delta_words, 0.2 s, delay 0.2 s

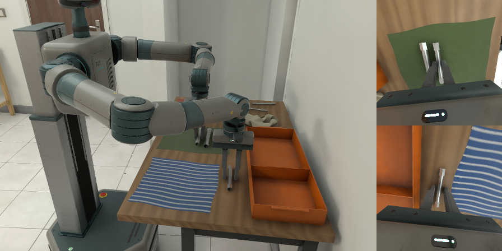R 142 608 825, 0 100 0, -99 0 14, 29. L 44 607 1110, 0 100 0, -99 0 16, 17. Base. Camera 625, 0 45 89, 100 1 0

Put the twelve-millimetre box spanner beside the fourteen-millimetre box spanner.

R down 1 tipaway 0 close 29 L away 1 tipaway 0 open 15 B500500500
